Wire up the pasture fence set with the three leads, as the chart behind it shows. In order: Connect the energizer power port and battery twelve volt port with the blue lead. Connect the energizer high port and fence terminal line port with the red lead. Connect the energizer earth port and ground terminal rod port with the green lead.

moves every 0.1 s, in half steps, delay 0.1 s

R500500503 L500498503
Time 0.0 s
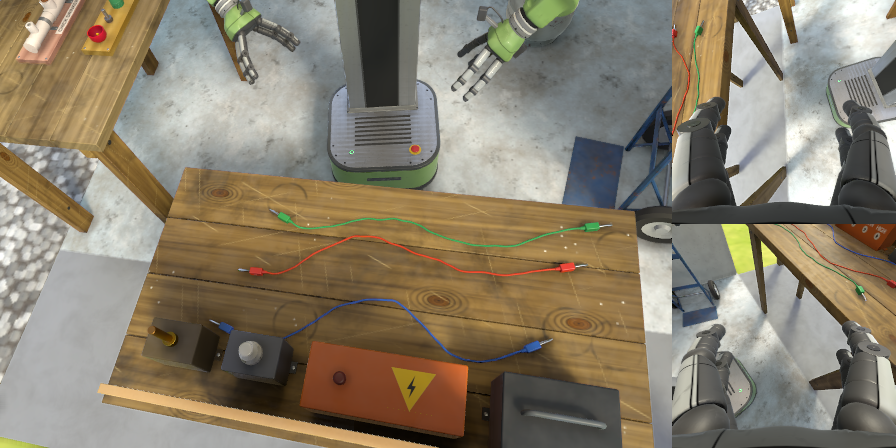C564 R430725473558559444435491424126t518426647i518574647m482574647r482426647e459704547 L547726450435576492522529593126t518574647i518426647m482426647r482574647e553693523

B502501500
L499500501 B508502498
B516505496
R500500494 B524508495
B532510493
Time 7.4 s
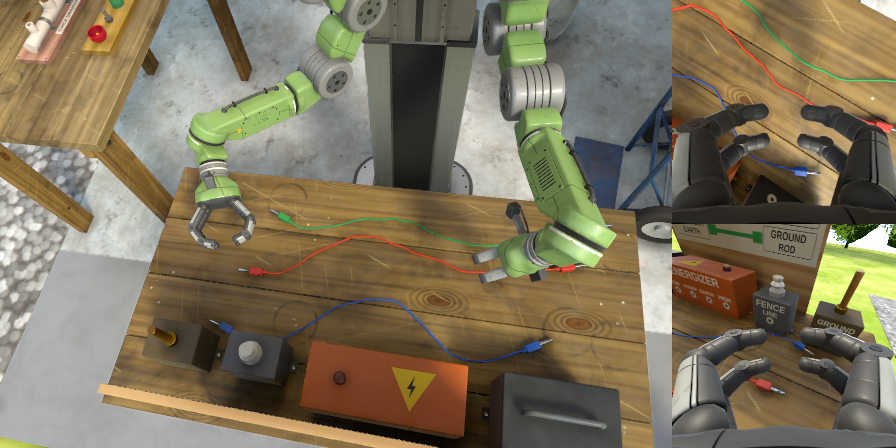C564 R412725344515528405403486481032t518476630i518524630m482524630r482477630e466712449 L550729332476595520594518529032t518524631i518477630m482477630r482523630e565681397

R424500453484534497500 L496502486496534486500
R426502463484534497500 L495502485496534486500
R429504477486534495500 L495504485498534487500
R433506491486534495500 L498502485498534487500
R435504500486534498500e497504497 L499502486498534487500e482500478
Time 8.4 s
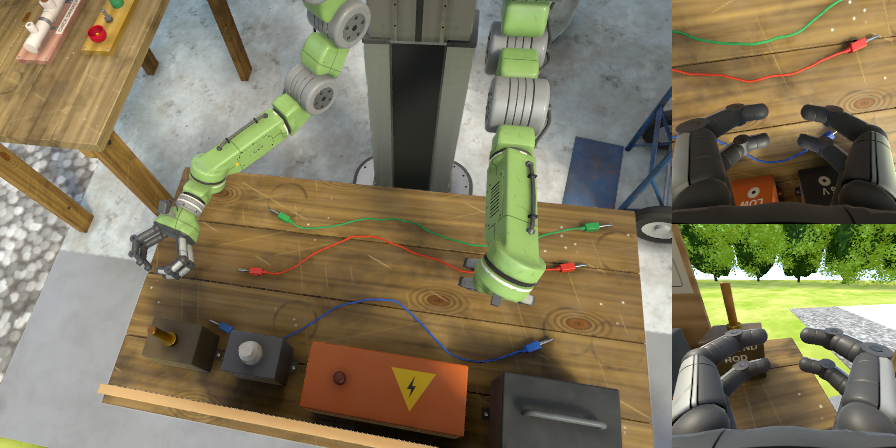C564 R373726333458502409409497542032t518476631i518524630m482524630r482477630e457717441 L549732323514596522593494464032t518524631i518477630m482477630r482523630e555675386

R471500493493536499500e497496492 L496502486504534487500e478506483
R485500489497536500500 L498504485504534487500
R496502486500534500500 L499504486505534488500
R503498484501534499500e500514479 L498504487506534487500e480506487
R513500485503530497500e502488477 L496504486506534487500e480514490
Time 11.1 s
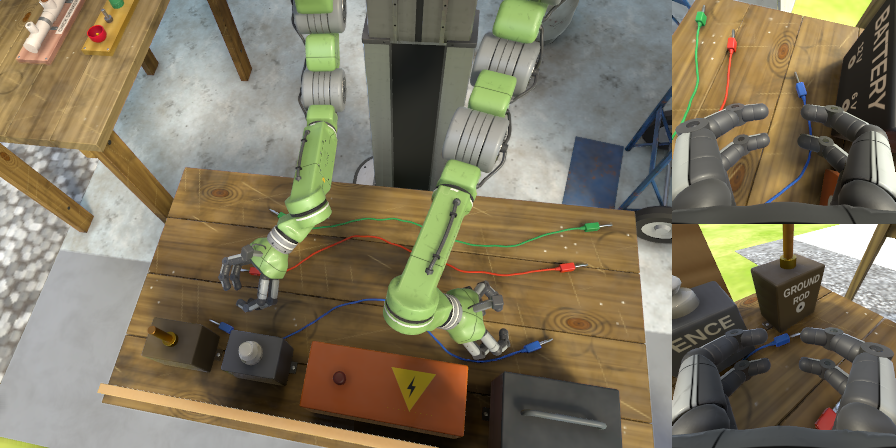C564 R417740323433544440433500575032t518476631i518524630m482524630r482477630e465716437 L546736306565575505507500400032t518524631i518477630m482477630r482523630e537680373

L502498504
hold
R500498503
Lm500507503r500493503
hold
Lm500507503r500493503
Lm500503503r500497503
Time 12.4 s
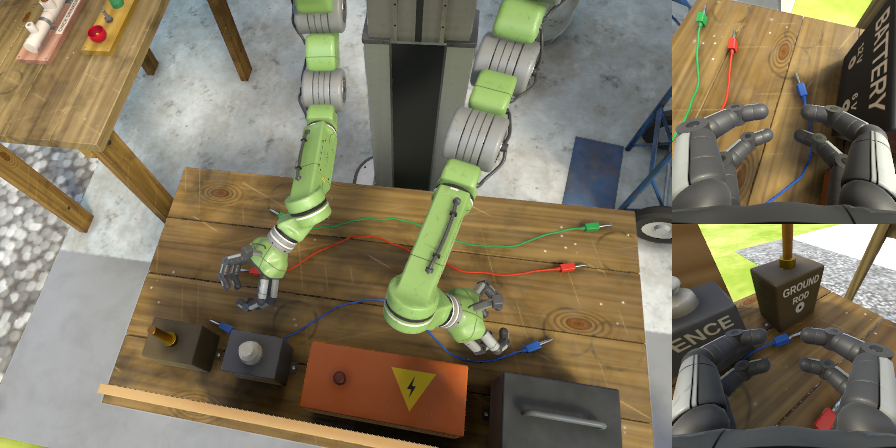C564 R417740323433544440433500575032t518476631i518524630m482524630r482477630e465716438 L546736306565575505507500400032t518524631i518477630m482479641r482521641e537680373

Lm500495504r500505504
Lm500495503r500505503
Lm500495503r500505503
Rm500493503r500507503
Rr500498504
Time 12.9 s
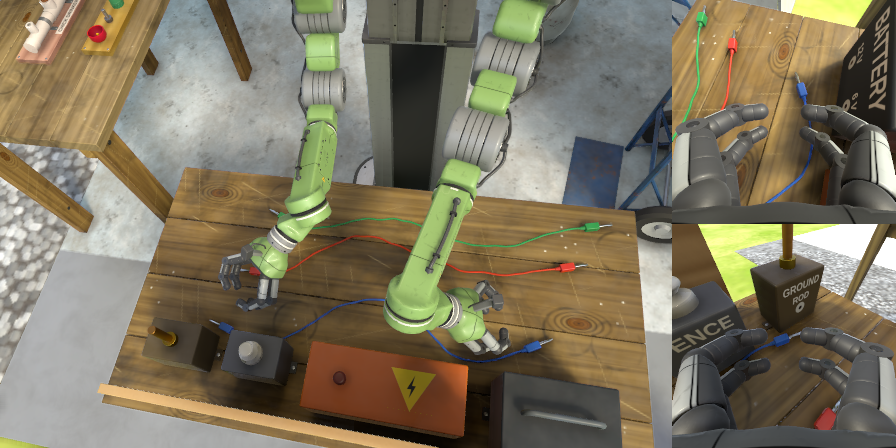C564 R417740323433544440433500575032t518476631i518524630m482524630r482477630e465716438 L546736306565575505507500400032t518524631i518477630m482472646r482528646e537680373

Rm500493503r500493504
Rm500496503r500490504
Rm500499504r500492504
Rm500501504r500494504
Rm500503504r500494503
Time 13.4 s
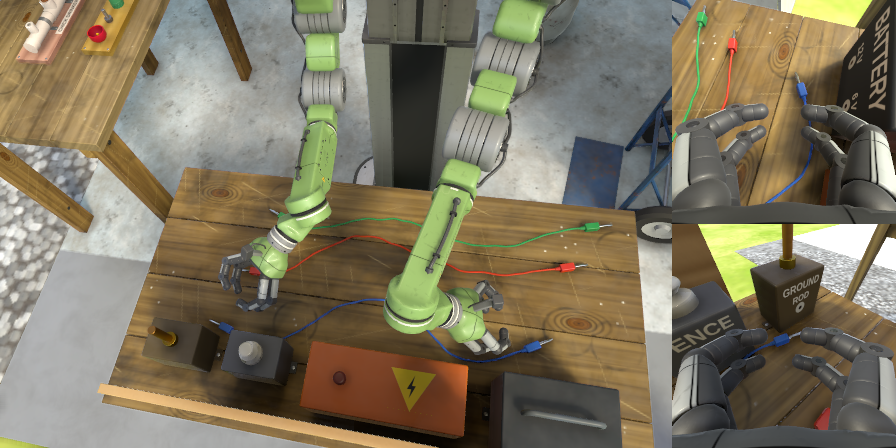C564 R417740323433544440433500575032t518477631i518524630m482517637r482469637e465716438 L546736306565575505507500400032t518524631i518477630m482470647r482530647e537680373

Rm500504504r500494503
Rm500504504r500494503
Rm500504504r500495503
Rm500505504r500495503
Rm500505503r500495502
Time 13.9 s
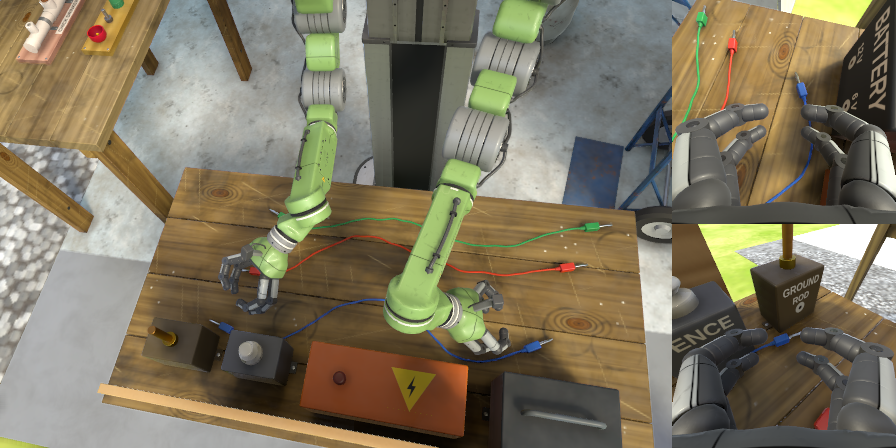C564 R417740323433544440433500575032t518476631i518524630m482523643r482460642e465716438 L546736306565575505507500400032t518524631i518477630m482470647r482530647e537680373

Rm500505503r500494502
R499498501r500494502 L506500503
R487502496r500494502 L520506499
R470508489r500494502 L539516495500496500500
R448514480 L566528490500492500500
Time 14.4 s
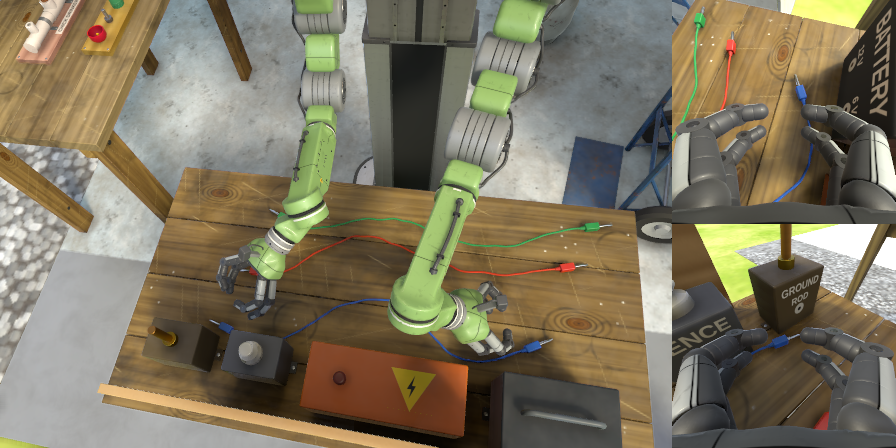C564 R414741322433544440433500575032t518477631i518524630m482529647r482451646e465716437 L549737306566575505508500400032t518524631i518477630m482470647r482530647e538680373

R435520474 L583536483500492500500
R441524473r500499500 L578540482500494500500
R458524478 L560538484499494501500
R477520487 L534528493
R493512493 L513516498
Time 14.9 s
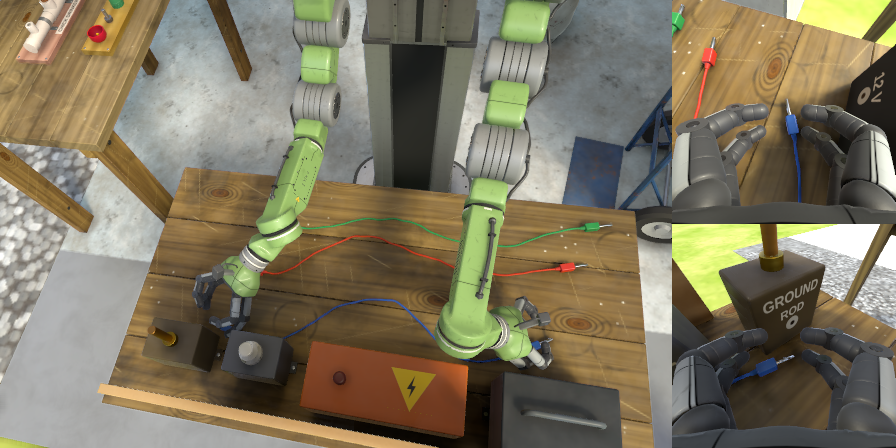C564 R400747315433544440433500575032t518477631i518524630m482529647r482448647e461715429 L567747301565576510515501401032t518524631i518477630m482470647r482530647e546685369

R500506500 L501506501
hold
hold
hold
L501500501
hold
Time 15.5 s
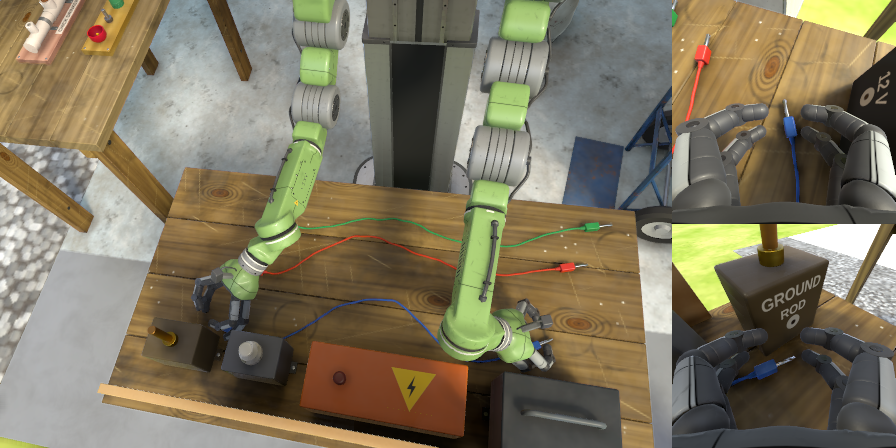C564 R400748315433544440433500575032t518477631i518524630m482529647r482447647e461715427 L568749301565576510515500401032t518524631i518477630m482470647r482530647e547686368

R500498503
hold
R500502503 L500500503
R500512503 L501512499500502500500
R500522503 L500522494500506500500
R501524501 L501524496
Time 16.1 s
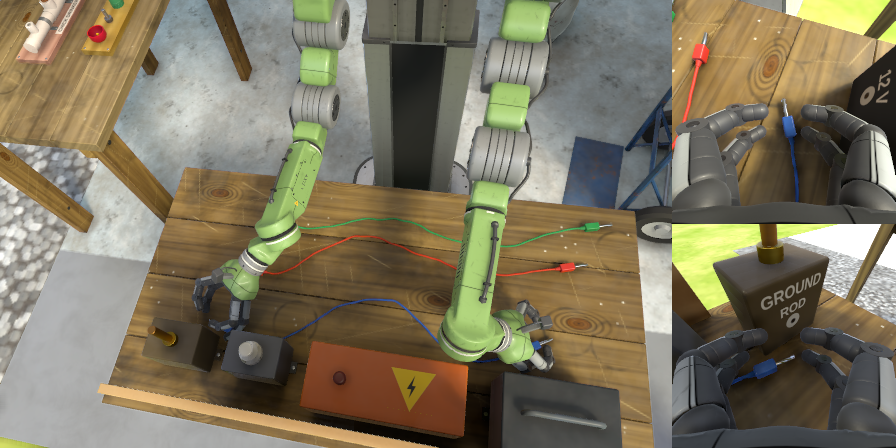C564 R400749315433544440433500574032t518477631i518524630m482529647r482447647e461716427 L568750300565576509514500401032t518524631i518477630m482470647r482530647e547686367

R500518500 L500516500
R501508501 L502508504
hold
R500498503
hold
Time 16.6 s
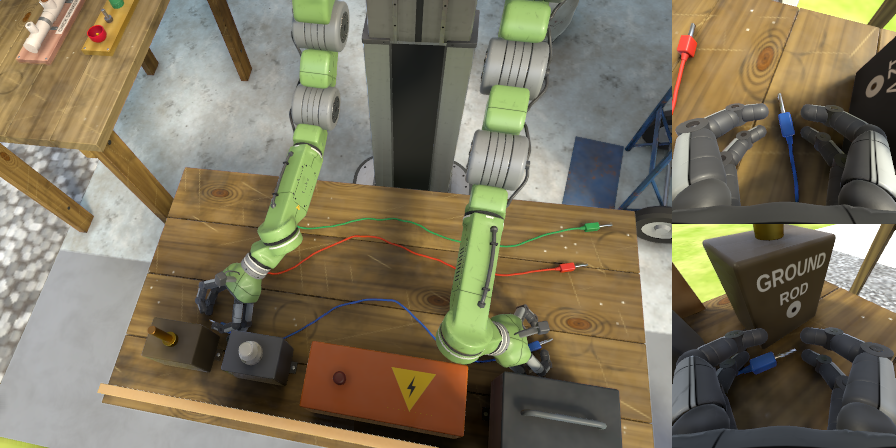C564 R400754315433544440433500574032t518477631i518524630m482529647r482447647e461716427 L568754299565576508512500401032t518524631i518477630m482470647r482530647e546687367

Lm500500499r500499499
hold
R502498504
R503498508501504499500 Lr500499500
R506498514503512497500 Lm500500501r500499501
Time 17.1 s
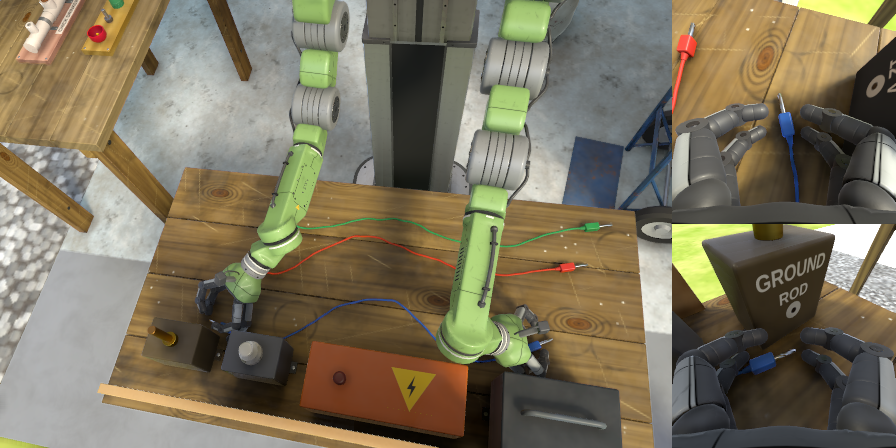C564 R400754315433544440433500575032t518477631i518524630m482529647r482447647e461716427 L568754299565576508512500401031t518524631i518477630m482471646r482529646e546687367

R506496514503512497500
Lr500499502
R503498503500502500500
R501498501 Lr500500501
Lr500501500
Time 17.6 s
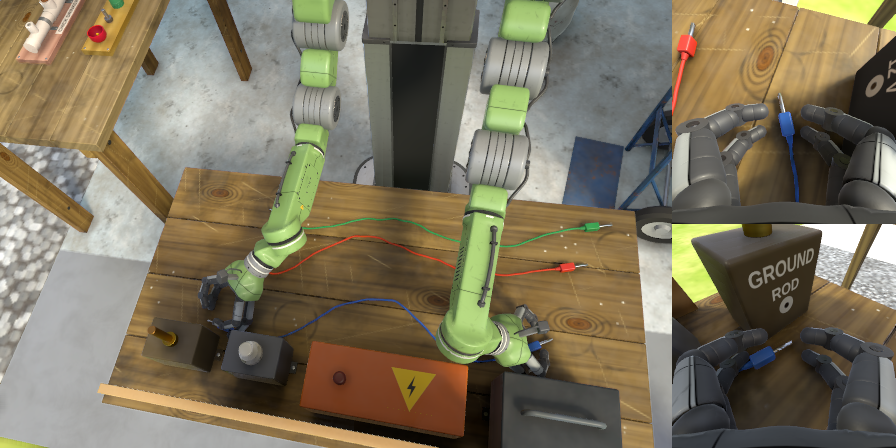C564 R401754317430546445439500579032t518477631i518524630m482529647r482447647e461716426 L568754299565576508512500401032t518524631i518477630m482470647r482529648e546687367

R501498501 L501498501500500500500r500501498
Lr500502498
Lr500502498
L502498504r500501500
Lr500500501
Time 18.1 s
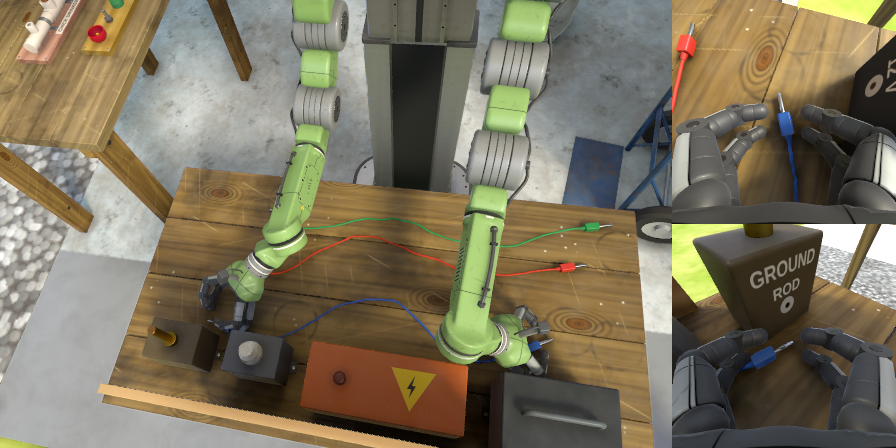C564 R401754317430546446439500579032t518477631i518524630m482529647r482447647e461716426 L568754299565576508512500401032t518524631i518477630m482470647r482530645e546687367

Lr500499501
R503498506501504499500
R506498511503510497500
R508498515503516494500
R511498518505522491500
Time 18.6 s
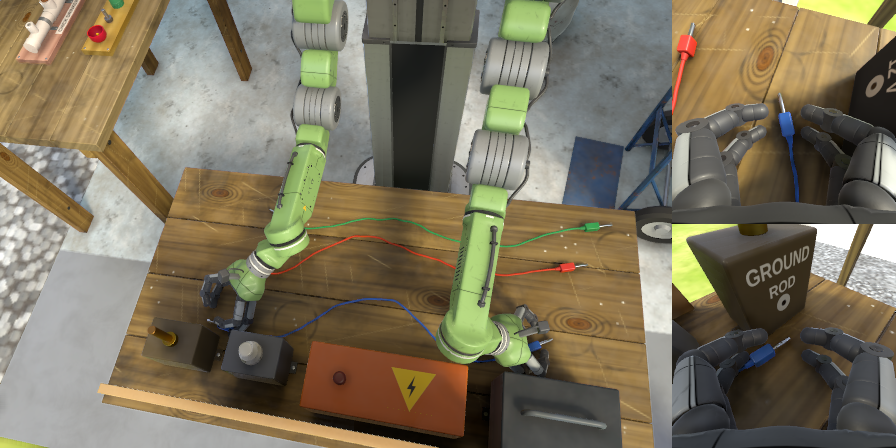C564 R401754319428548450443500582032t518477631i518524630m482529647r482447647e462716426 L568754299565576508512500401032t518524631i518477630m482471647r482530646e546687367

R512496519507526490500 L503498503
R514496521505528488500
R514496521505530488500
R512498519505530488500
R515498516505530488500
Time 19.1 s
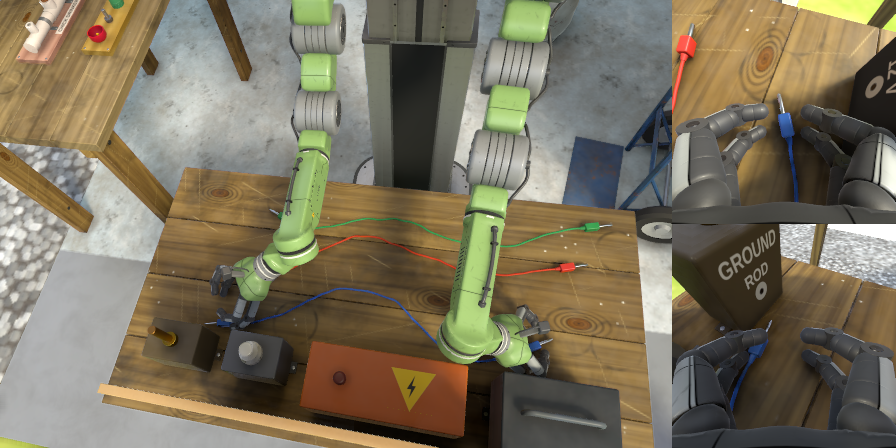C564 R405753324423557471465501594032t518477631i518524630m482529647r482447647e462713420 L568754299565576508512500401032t518524631i518477630m482471647r482529646e546687367

R515498516504530487500
R515496516502530489500 L500496503
R515496516502530489500
R515498516502530489500
R514498515501530487500 L502498504
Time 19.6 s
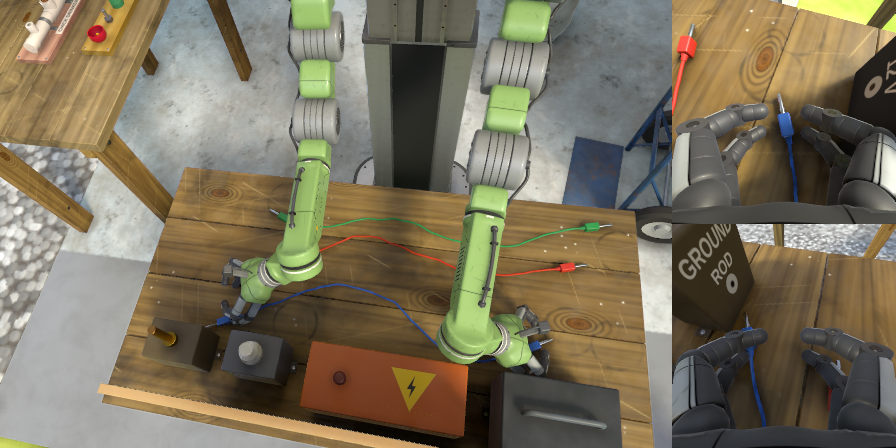C564 R409753329425566494492501600032t518477631i518524630m482529647r482447647e463708411 L568754299565576508512500401032t518524631i518477630m482471647r482529646e546687367

R512498514501528490500
R508498512501522493500
R506498508500514494500
R505498507501508496500
R503498506501504499500
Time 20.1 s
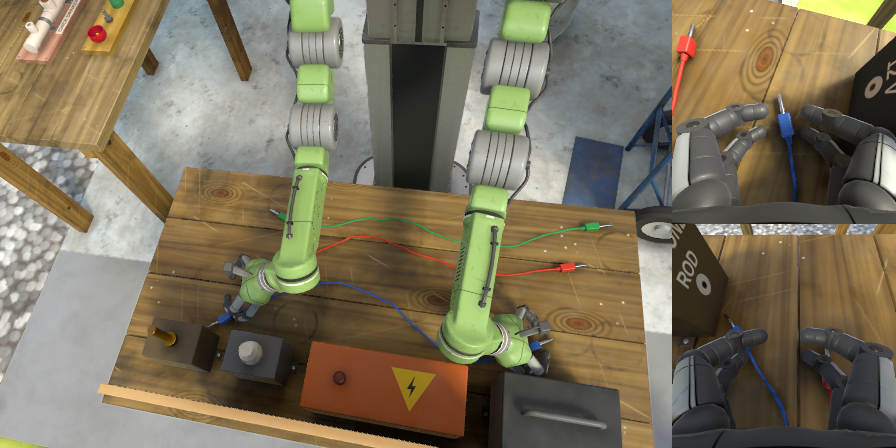C564 R411754332431572508512500599032t518477631i518524630m482529647r482447647e462704404 L568754299565576508512500401032t518524631i518477630m482471647r482529646e546687367

hold
hold
hold
hold
hold
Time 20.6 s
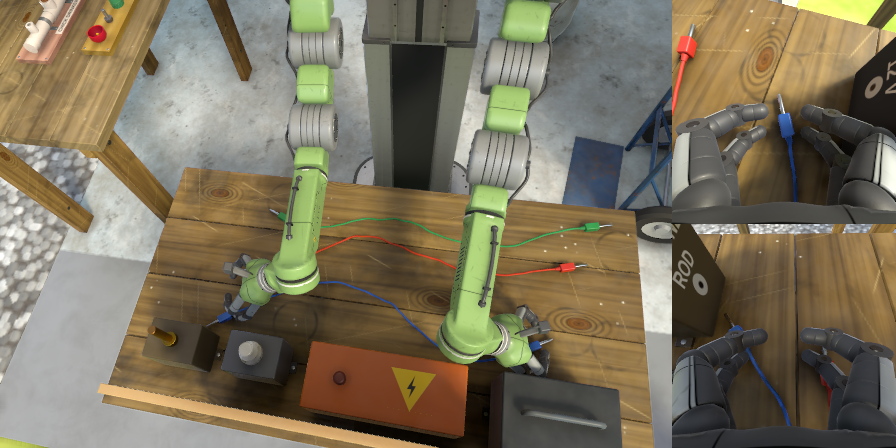C564 R412754332431572510514500599032t518477631i518524630m482529647r482447647e462704403 L568754299565576508512500401032t518524631i518477630m482471647r482529646e546687367

R497498497500496500500
R495498493500490500500
R492498488499482501500
R491498483499474501500
R489498482499470501500
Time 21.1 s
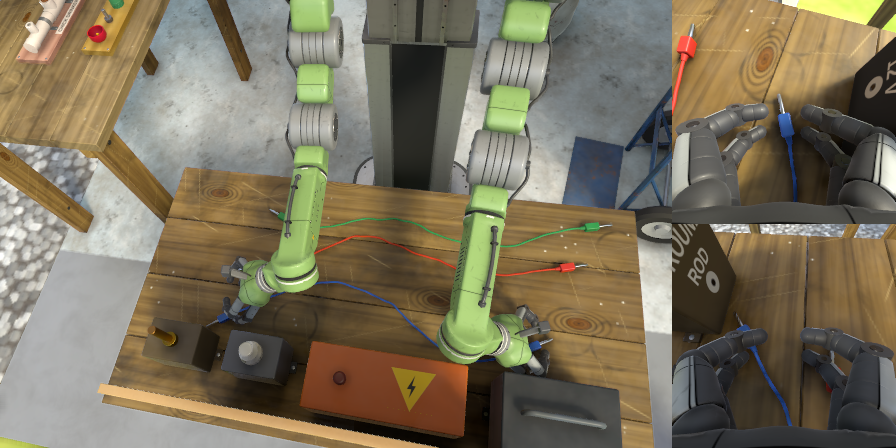C564 R410754329430571503504500600032t518477631i518524630m482529647r482447647e462704404 L568754299565576508512500401032t518524631i518477630m482471647r482529646e546687367

R488498481497470503500
R489498479497470503500
R491498481500468503500
R489500485500466503500
R489500485497466503500
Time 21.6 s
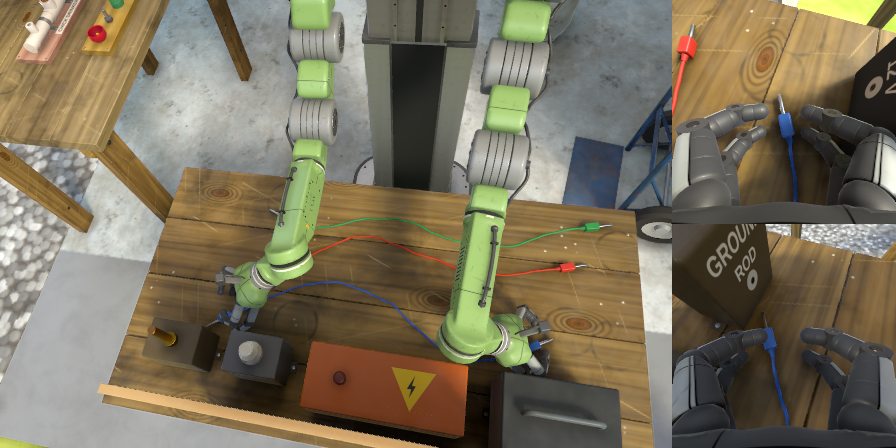C564 R407753323431570482475500597032t518477631i518524630m482529647r482447647e461708410 L568754299565576508512500401032t518524631i518477630m482471647r482529646e546687367

R491498486497466503500
R491498486497468503500
R492498490499476501500
R494498495499484501500
hold
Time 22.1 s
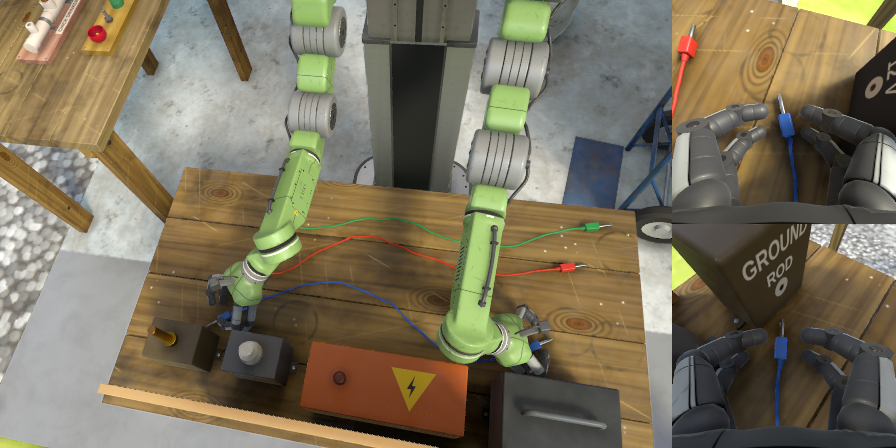C564 R405753319437568463450500586032t518477631i518524630m482529647r482447647e460711417 L568754299565576508512500401032t518524631i518477630m482471647r482529646e546687367

hold
R501498501500500500500
hold
Rm500490500r500509500
Rm500489500r500519500
Rm500489500r500516501
Rm500488499r500513501
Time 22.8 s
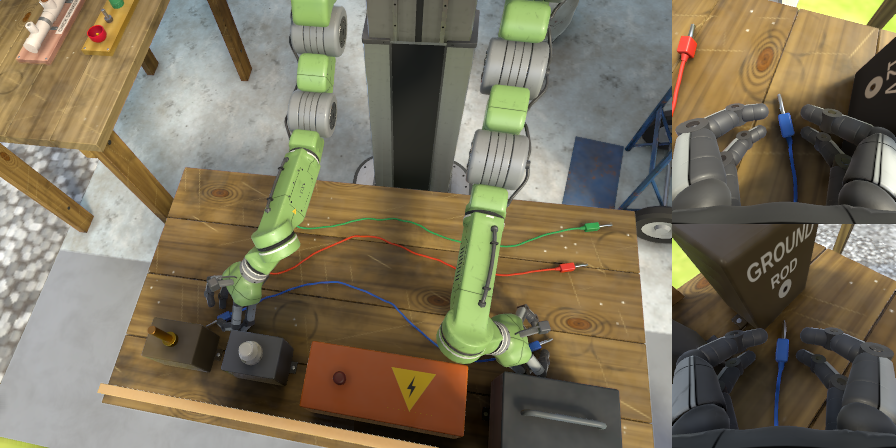C564 R404753318437568462448500585032t518477631i518524630m482521647r482459647e460711418 L568754299565576508512500401032t518524631i518477630m482471647r482529646e546687367

Rm500488499r500512501
Rm500488497r500513500
Rm500492498r500513499
Rr500513499
Rr500513499
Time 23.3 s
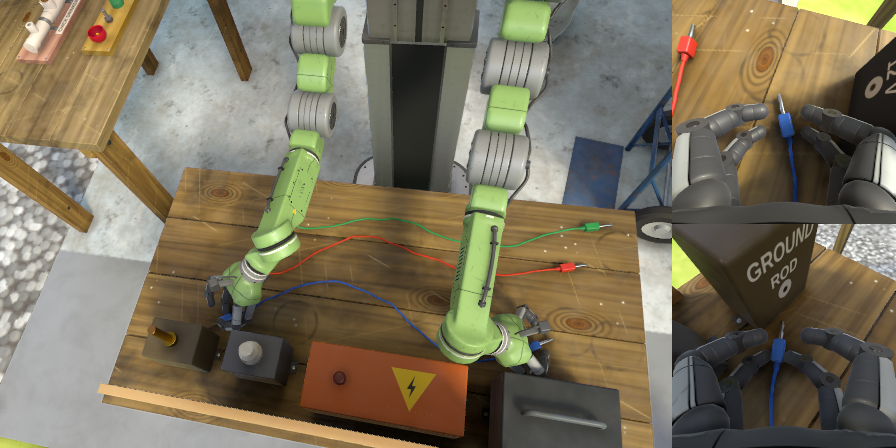C564 R404753318437568462448500585032t518477631i518524630m482506645r482477647e460711418 L568754299565576508512500401032t518524631i518477630m482471647r482529646e546687367

Rm500495499r500513498
Rm500492497r500514497
Rm500487495
Rm500484493
Rm500483492
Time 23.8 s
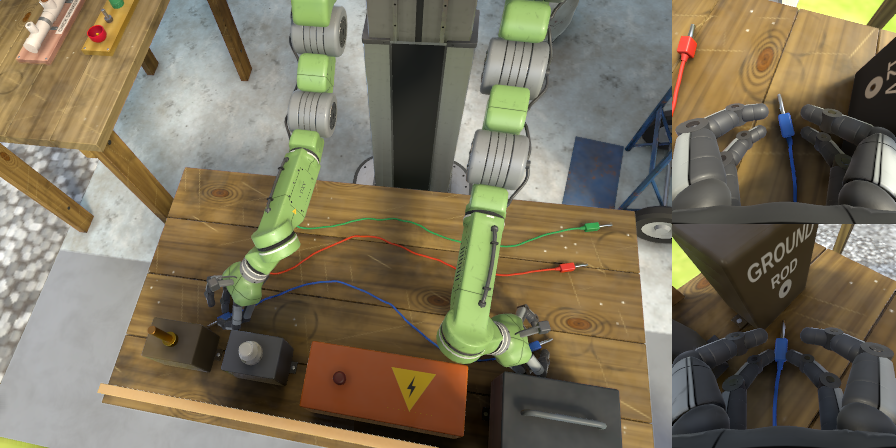C564 R405753318437568462448500585032t518477631i518524630m482508646r482481649e460711418 L568754299565576508512500401032t518524631i518477630m482471647r482529646e546687367

Rm500483491
R501502501
hold
R500502503
L500498503
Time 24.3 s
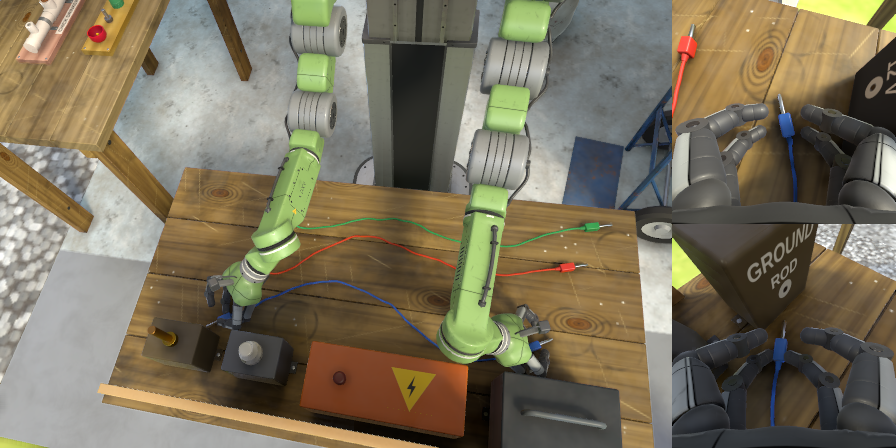C564 R404753318437568462448500585032t518477631i518524630m482506645r482480649e460711418 L568754299565576508512500401032t518524631i518477630m482471647r482529646e546687367

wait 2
Lm500510501r500491502
Lm500511500r500489501
Lm500512499r500488500
Lm500513498r500486498
Lm500513498r500486497
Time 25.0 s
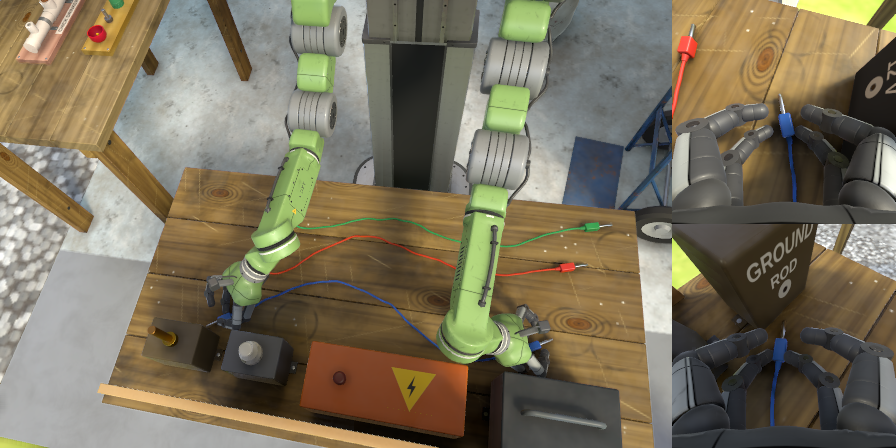C564 R404753318438568462448500585032t518477631i518524630m482506645r482480649e460711418 L568754299565576508512500401032t518524631i518477630m482481647r482520648e546687367

Lm500512498r500488497
Lm500514496r500485495
hold
hold
R502494504 L502484507501502499500
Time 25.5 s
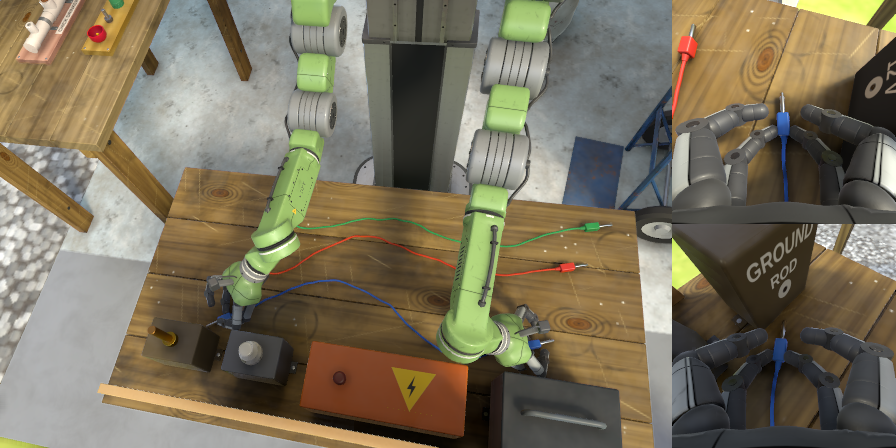C564 R404753318438568462448500585032t518477631i518524630m482506645r482480649e460711418 L568754299565576508512500401031t518524631i518477630m482486648r482514647e546687367

R503486508500498500500 L504470514501504499500
R505474512500496500500 L504456520503512497500m500514495
R512464516500494500500 L505450524505518494500
R523458516500490500500 L508462521508524491500
R537462512500486500500 L509480514509530490500
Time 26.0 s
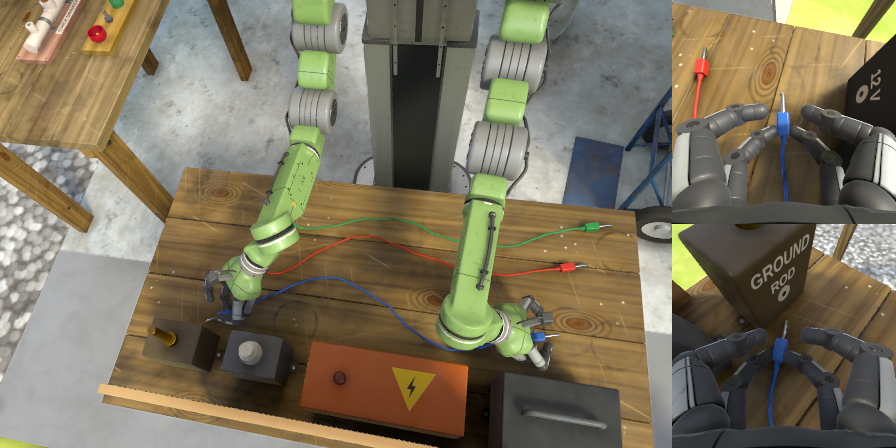C564 R406749320439568460445500584032t518477631i518524630m482506645r482479649e460711421 L569746302567574504503502400032t518524631i518477630m482486648r482513647e547689374

R553474507500482500500 L509490508509534490500
R564484504500480500500 L509494505511534491500
R572490503500478500500 L509496505512534489500
R574492502500476500500 L509496505511534488500
R575494500500476500500 L510496507509536490500
